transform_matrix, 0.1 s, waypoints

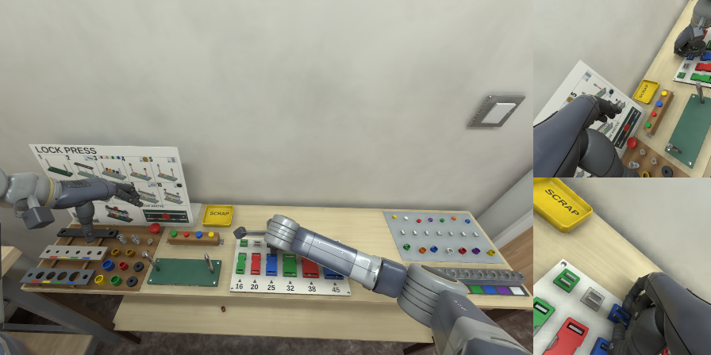R 491 2 809, -10 0 -99, 99 3 -10, 13, tips 18 27 106, 18 65 107, 7 44 65, -10 42 57, -22 42 52. L 408 367 1044, 0 0 -100, -87 50 0, 96, tips 15 12 123, 21 -106 124, 4 -106 125, -13 -107 122, -28 -104 102. Base. Camera 115 5 1481, 71 3 -70, 5 -100 0
right matrix: -0.033 0.994 -0.105 0.491 0.999 0.033 -0.003 0.002 0.000 -0.105 -0.994 0.809; gripper: 0.013; thumb: 0.018 0.027 0.106; index: 0.018 0.065 0.107; middle: 0.007 0.044 0.065; ring: -0.010 0.042 0.057; little: -0.022 0.042 0.052
left matrix: -0.498 -0.867 0.000 0.408 -0.867 0.498 -0.004 0.367 0.004 -0.002 -1.000 1.044; gripper: 0.096; thumb: 0.015 0.012 0.123; index: 0.021 -0.106 0.124; middle: 0.004 -0.106 0.125; ring: -0.013 -0.107 0.122; little: -0.028 -0.104 0.102
base: 0.000 0.000 0.000

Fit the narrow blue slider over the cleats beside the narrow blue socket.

right matrix: -0.033 0.994 -0.104 0.491 0.999 0.033 -0.003 0.001 0.000 -0.104 -0.995 0.814; gripper: 0.019; thumb: 0.018 0.024 0.106; index: 0.018 0.069 0.107; middle: 0.007 0.044 0.066; ring: -0.010 0.041 0.059; little: -0.022 0.041 0.053
left matrix: -0.498 -0.867 0.000 0.408 -0.867 0.498 -0.003 0.366 0.003 -0.001 -1.000 1.044
